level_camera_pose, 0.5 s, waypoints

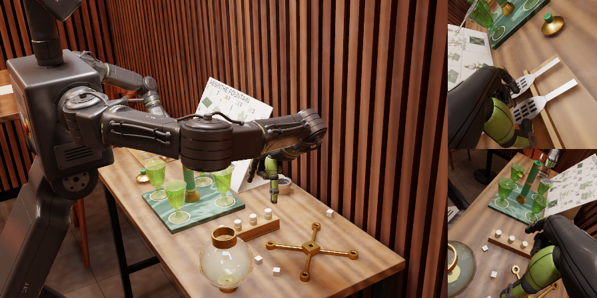R 49 638 1102, -23 97 -11, -44 0 90, 72, tips 15 -12 123, 15 106 123, 6 43 74, -10 40 66, -21 40 59. L -302 811 1796, 0 100 0, -49 0 87, 29, tips 16 -17 107, 16 -77 108, 6 -44 74, -10 -40 66, -21 -39 59. Base. Camera 858, -3 43 90, 100 7 0
R512659525477597489456500590072t500500500i500500500m500500500r500500500l500500500 L424703699500600500451500587029t500500500i500500500m500500500r500500500l500500500 B500500500

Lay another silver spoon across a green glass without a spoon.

Rt500501500i501500500m500500501 L422706696500600500452500588028r500500499
